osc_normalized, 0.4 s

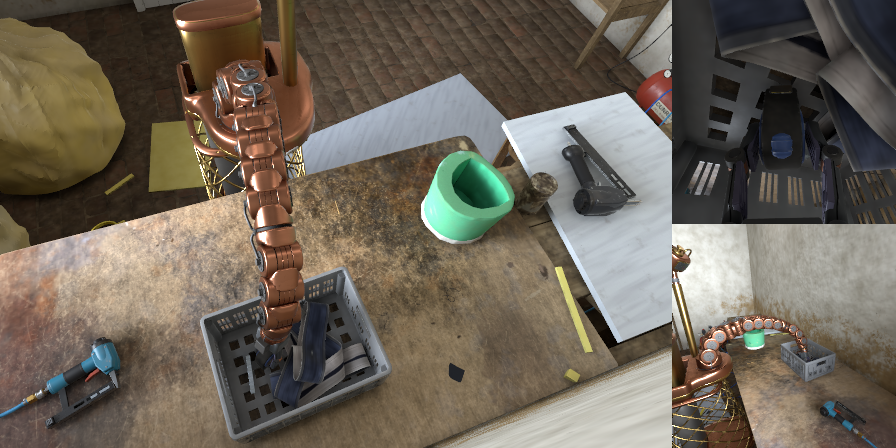R 771 -136 48, 15 -27 -95, 87 49 0, 47. Camera 1072 -103 1236, -46 20 -87, 34 94 4

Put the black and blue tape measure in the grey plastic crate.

[0.001, 0.001, 0.000, 0.000, 0.000, 0.000, -0.12]
